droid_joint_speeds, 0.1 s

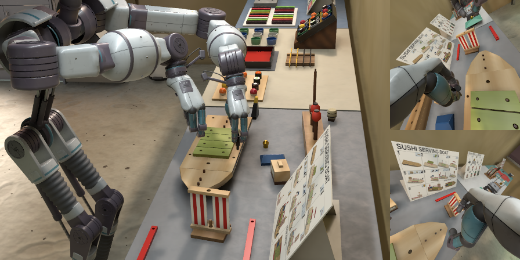R joints 133 53 -112 125 -111 93 -57, 633 -236 255, -2 11 -99, 62 -78 -10, 34, tips 23 21 138, 23 95 140, 8 54 93. L joints 99 36 -85 103 71 -53 12, 706 -38 140, 0 0 -100, -53 85 0, 2, tips 22 -45 153, 33 -63 154, 9 -70 155. Torso joints 482. Base. Camera 1179 -1624 1000, -33 83 -45, 94 34 -6

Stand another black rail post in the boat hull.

[0.00, 0.00, 0.00, 0.00, 0.00, 0.00, 0.00, 0.71, 0.000, 0.000, 0.000, 0.000, 0.000, 0.000, 0.000, 0.000, 0.000, -0.07, 0.00, -0.02, 0.00, -0.01, 0.05, -0.09, 1.00, 0.000, 0.000, 0.000, 0.000, 0.000, 0.000, 0.000, 0.000, 0.000, 0.000, 0.000, 0.000, 0.00]
